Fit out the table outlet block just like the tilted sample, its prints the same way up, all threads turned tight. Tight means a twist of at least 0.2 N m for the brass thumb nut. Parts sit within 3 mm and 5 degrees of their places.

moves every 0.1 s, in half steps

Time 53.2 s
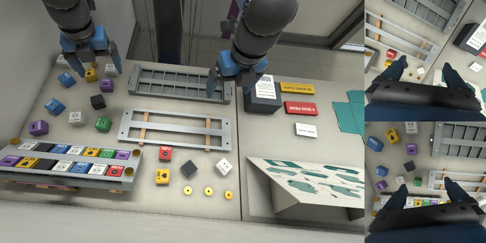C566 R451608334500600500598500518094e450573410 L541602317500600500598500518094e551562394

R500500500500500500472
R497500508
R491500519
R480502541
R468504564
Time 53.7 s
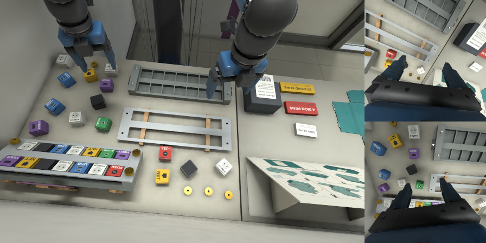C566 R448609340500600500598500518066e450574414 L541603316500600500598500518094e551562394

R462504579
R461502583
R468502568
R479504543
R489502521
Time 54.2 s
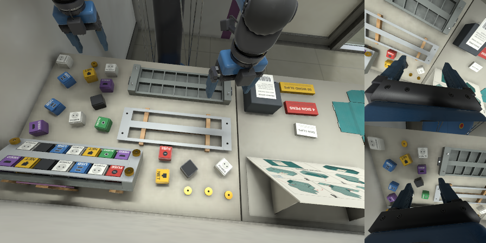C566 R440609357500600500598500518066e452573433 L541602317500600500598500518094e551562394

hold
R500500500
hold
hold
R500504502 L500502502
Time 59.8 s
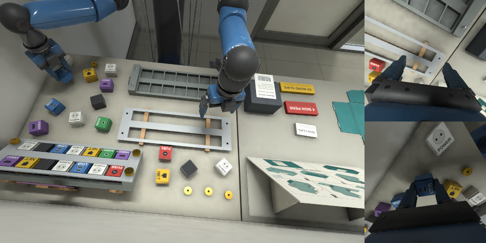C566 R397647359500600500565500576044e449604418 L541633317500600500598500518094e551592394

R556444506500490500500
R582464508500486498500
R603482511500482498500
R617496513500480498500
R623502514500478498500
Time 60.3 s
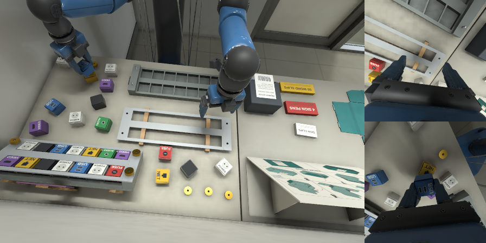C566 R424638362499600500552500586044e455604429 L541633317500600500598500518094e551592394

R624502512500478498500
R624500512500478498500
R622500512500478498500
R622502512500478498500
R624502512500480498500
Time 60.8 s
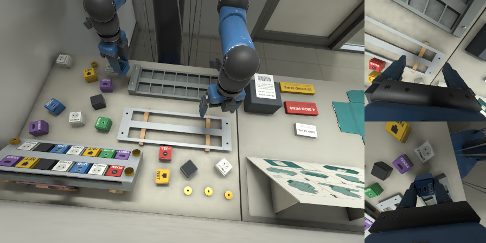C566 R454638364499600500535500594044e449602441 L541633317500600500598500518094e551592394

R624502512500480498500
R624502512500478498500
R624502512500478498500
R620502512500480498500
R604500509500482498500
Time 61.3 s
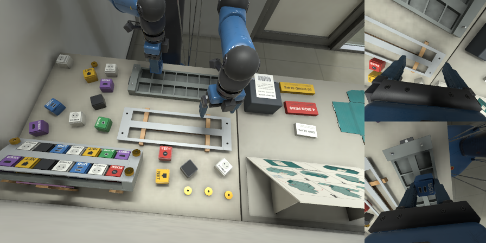C566 R490638368499600499514501599044e443603430 L541633317500600500598500518094e551592394

R584504508502486498500
R554524506502490498500
R528542502
R510546499
R502540500
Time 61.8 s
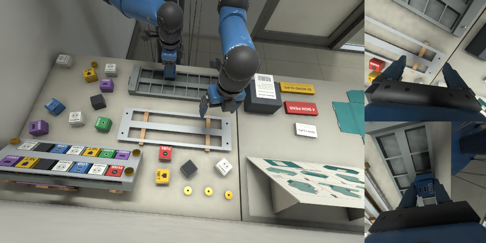C566 R500647369499600500508500600044e445604424 L541633317500600500598500518094e551592394

R500524500
hold
hold
hold
R500502502
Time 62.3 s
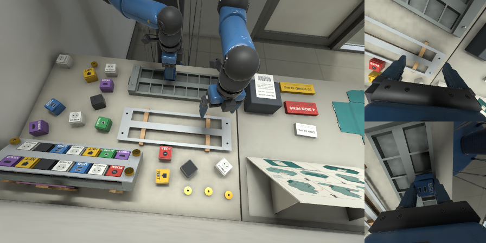C566 R500649369500600500508500600044e445604425 L541633317500600500598500518094e551592394

R500506500
R500508500
R500508500
R500510500
R500510500
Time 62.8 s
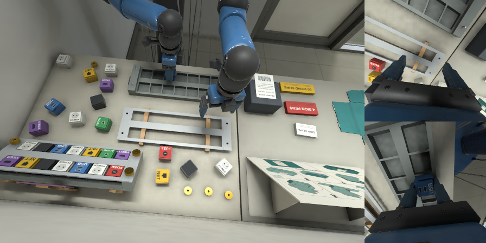C566 R500651369500600500508500600044e445604425 L541633317500600500598500518094e551592394

R500510500
R500510500
R500508500500500500511
hold
hold
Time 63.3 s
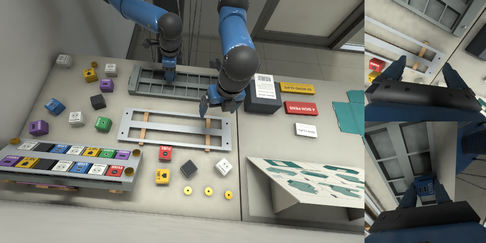C566 R500654369500600500508500600044e445604425 L541633317500600500598500518094e551592394

hold
hold
hold
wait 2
R500482502 L510480501484500502500
R498462500500502500511 L525460506469500504500
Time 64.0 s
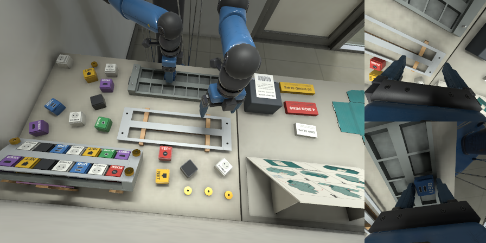C566 R500652369500600500508500600055e445604425 L542631316500600495598501518094e551594396

R491452493498508500500 L547446521469500502500
R479454481500518500500 L568442532474500498500
R459472460500534500500 L585460543484500496500
R440490441500548500500 L596484551495500495500
R424498426500562500500 L601496553499498494500
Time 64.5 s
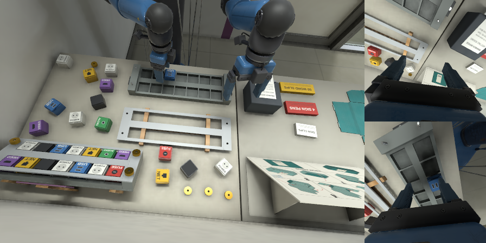C566 R491643360500600500532500595066e447604424 L561620326501597475598504517094e558600411

R415500417500570500500 L601500555501498492500
R410502414500574502500 L603502558503500492500
R410500414500574502500 L603502558503500492500
R410500412500574502500 L603500556503498490500
R410500412498574502500 L601502555503498490500
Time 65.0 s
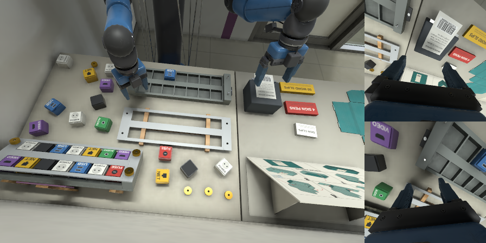C566 R467643337501600501585499553066e452604413 L589620341507597476598497518094e562602421

R410500412498574502500 L592502550503498492500
R410500414500572502500 L579500542503498492500
R419504421500564502500 L554500530
R431510433500556502500 L534502519503500496500
R450518452500542502500 L517500509502500498500
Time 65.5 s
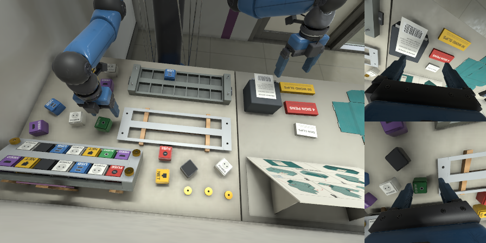C566 R446644317501600500600499497066e449601394 L607620351512597478598492519094e565603424

R470522471498524502500
R488514486498510502500
hold
R500500500500500500500
hold
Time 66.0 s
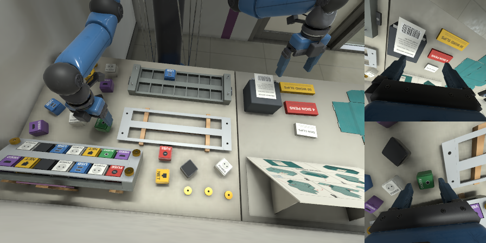C566 R440647312500600500598500481066e448600390 L608620352512597479598492519094e565603424

R500502500
R502512498
R504524499
R502532500
R500532500500498500467
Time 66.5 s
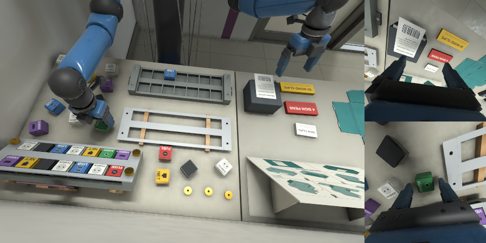C566 R441651312500600500598500481066e448600391 L608620351512597479598492519094e565603424

R500522500
R500510500
hold
hold
hold
hold
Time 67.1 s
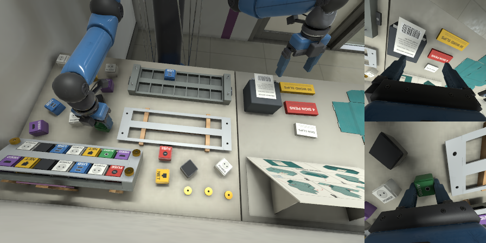C566 R441655312500600500598500482044e448600391 L608620351512597479598492519094e565603424

R500480500
R502458500
R507440505500504500500
R517432511500508500500
R539444524500518500500
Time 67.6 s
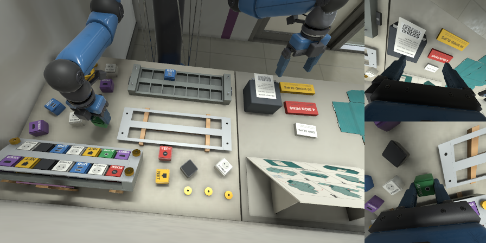C566 R442643312500600500598500479044e448600391 L608620351512597479598492519094e565603424

R565464538500528500500
R589482552500538500500
R608494560502546498500
R616500566502550498500
R616502566500550498500
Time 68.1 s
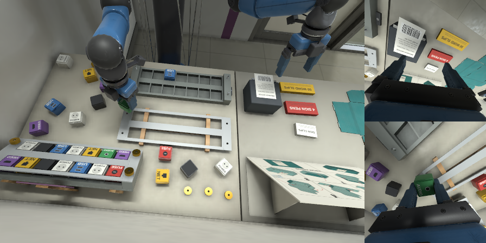C566 R468638327499600500583500444044e454603402 L608620352512597479598492519094e565603424

R616502566500550498500
R618500566500552498500
R618500566500552498500
R616500566500550498500
R618500566500550498500
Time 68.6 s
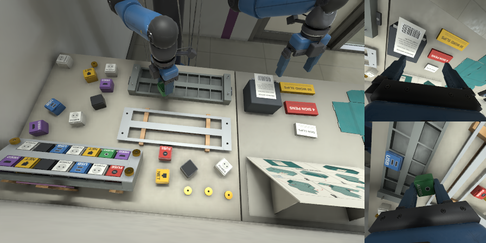C566 R496638343499600499551500414044e458603408 L608620351513597479598492519094e565603424

R618500566502552498500
R618500566502552498500
R614502563500548498500
R599502555500542498500
R578504544500534498500
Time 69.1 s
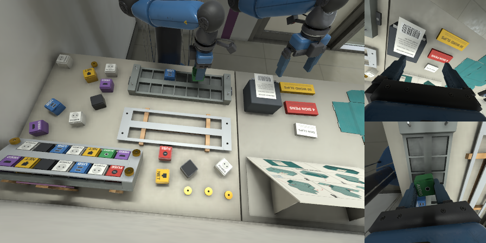C566 R530638362500600500503500400044e468602407 L608620351512597479598492519094e565603424

R550522528500522498500
R526540514500512498500
R509546505 L498500500
R502540500
R500524500
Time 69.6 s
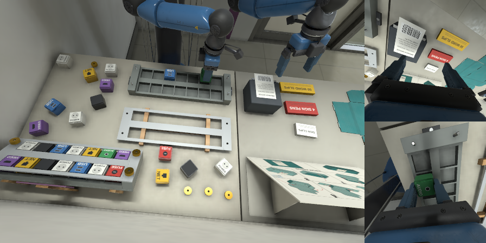C566 R537648366500600500492500400044e470601407 L608620351512597479598492519094e565603424

hold
hold
hold
R500502500
R500506500
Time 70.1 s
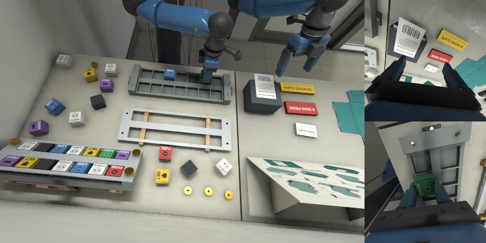C566 R537649366500600500492500400044e470602407 L608620351512597479598492519094e565603424

R500508498
R500510500
R500510500
R500510500
R500508500
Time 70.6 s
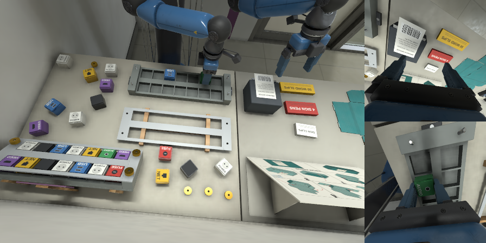C566 R537652366500600500492500400044e469602407 L608620351512597479598492519094e565603424

R500508500
R500508500500500500511
hold
hold
hold
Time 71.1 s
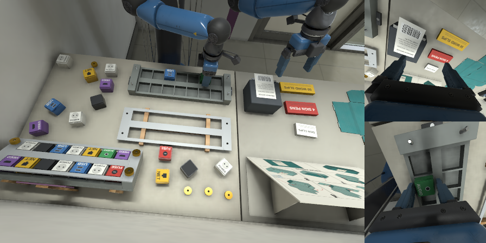C566 R537653366500600500492500400054e469602408 L608620351512597479598492519094e565603424

hold
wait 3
R500482500
R496462499500500500511
R481452495500498500500
R459456488500494502500
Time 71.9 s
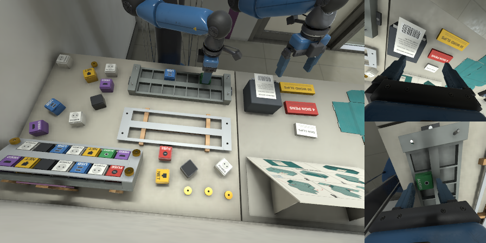C566 R536648365501600500493500400055e469602408 L608620351512597479598492519094e565603424

R432472480500492502500
R409490474502488500500
R393500470502486500500
R386500467500486500500
R384500465500486502500
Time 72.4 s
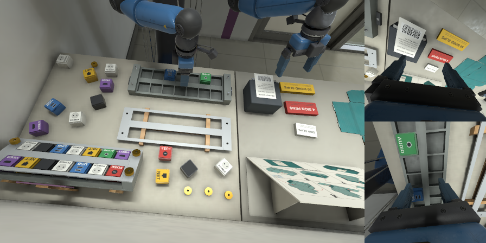C566 R510643358501600500504500400066e456604413 L608620351512597479598492519094e565603424

R384502465500484502500
R384502467498484502500
R384500467498486502500
R382500464500486502500
R382500464500484502500
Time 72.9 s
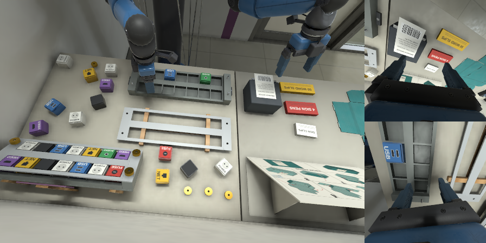C566 R478643349501600500518500402066e450604421 L608620352512597479598492519094e565603424

R384502465500484502500
R384502465500486502500
R384500465500486502500
R384500465500484502500
R394504468500486502500
